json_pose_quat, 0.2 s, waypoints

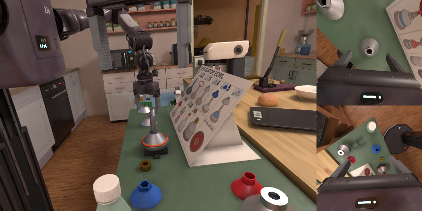R 408 -332 1159, 0 0 -100, -91 42 0, 110. L 412 169 911, 0 0 -100, 78 -63 0, 97. Base. Camera 410 -598 1179, 6 95 -32, 99 -9 -7
{"right": {"position": [0.408, -0.332, 1.159], "rotation": [0.002, 0.537, -0.843, -0.001], "gripper": 0.110}, "left": {"position": [0.412, 0.169, 0.911], "rotation": [0.001, 0.903, 0.430, -0.002], "gripper": 0.097}, "base": [0.000, 0.000, 0.000]}

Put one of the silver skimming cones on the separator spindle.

{"right": {"position": [0.408, -0.333, 1.159], "rotation": [-0.001, 0.537, -0.844, 0.000]}, "left": {"position": [0.412, 0.169, 0.895], "rotation": [-0.001, 0.900, 0.436, 0.000], "gripper": 0.057}}
